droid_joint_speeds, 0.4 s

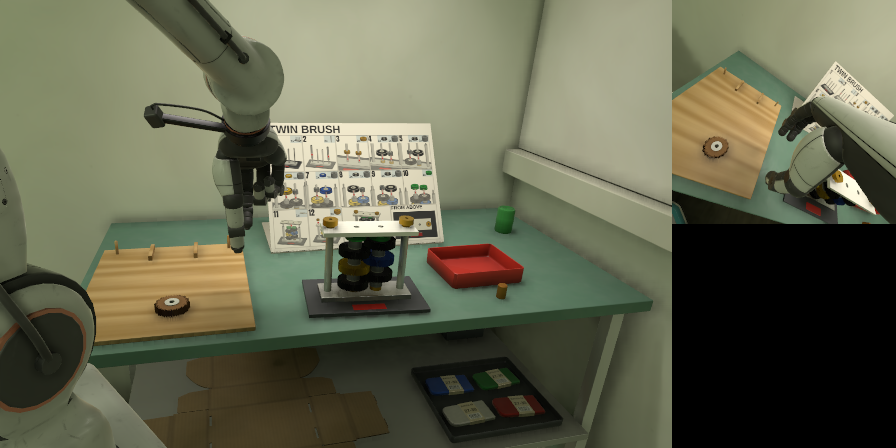R joints -19 -11 132 28 36 -70, 453 230 154, 1 -1 -100, 62 78 0, 74, tips 22 18 176, 34 114 177, 9 114 178, -14 57 94, -30 56 84. Torso joints 470. Base. Camera 8 -399 459, 69 63 -36, 69 -72 5

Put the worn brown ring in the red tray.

[-0.27, 0.06, 0.22, 0.45, 0.03, -0.83, 0.46, 0.000, 0.000, 0.000, 0.000, 0.000, 0.000, 0.000, 0.000, 0.000, 0.000, 0.000, 0.000, 0.000, 0.000, 0.000, 0.000, 0.000, 0.000, 0.000]
